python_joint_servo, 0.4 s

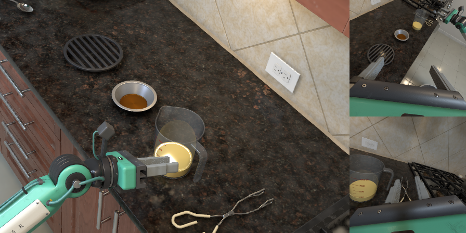R joints -5 37 17 114 8 -35 -1, 607 -557 184, 95 -28 -12, -18 -83 53, 34. L joints 56 46 -37 115 -91 72 -6, 575 127 317, 29 -74 -61, -90 -42 8, 110. Torso joints 747. Camera 92 -1051 1012, 51 50 -69, 79 -60 15
right.servo_j([-0.092, 0.652, 0.291, 1.985, 0.138, -0.617, -0.025])
right.gripper.move(0.034)
left.servo_j([0.981, 0.795, -0.648, 2.012, -1.580, 1.252, -0.104])
left.gripper.move(0.110)
torso.move(0.747)

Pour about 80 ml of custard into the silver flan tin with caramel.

right.servo_j([-0.055, 0.810, 0.267, 1.914, 0.648, -0.788, 0.112])
left.servo_j([0.982, 0.795, -0.649, 2.012, -1.581, 1.253, -0.103])
